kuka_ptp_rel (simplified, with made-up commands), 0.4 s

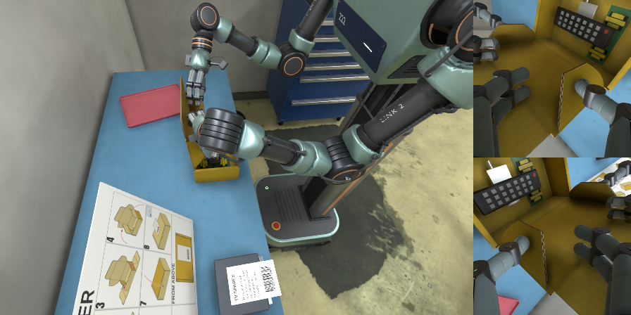R joints 14 -5 105 37 -103 -59, 510 -62 187, 18 65 -74, 21 71 68, 51, tips 0 -35 146, 12 33 146, -12 33 146. L joints 14 -2 106 39 -102 -58, 510 76 188, 19 -65 -74, -22 70 -68, 51, tips 0 35 145, 12 -33 146, -12 -33 147. Torso joints 783. Base. Camera 495 501 662, -13 -58 -81, -99 14 6

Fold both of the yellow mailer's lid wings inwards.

R: PTP_REL {A1 0.14, A2 -0.67, A3 -0.65, A4 0.23, A5 0.36, A6 -1.93}
R: GRIP(47.3)
R: SET_thumb({thumb_x 0.0, thumb_y 1.1, thumb_z -0.9})
L: PTP_REL {A1 0.04, A2 -0.93, A3 -0.35, A4 -0.25, A5 0.09, A6 -2.09}
L: GRIP(47.1)
L: SET_thumb({thumb_x 0.0, thumb_y -1.0, thumb_z 0.5})
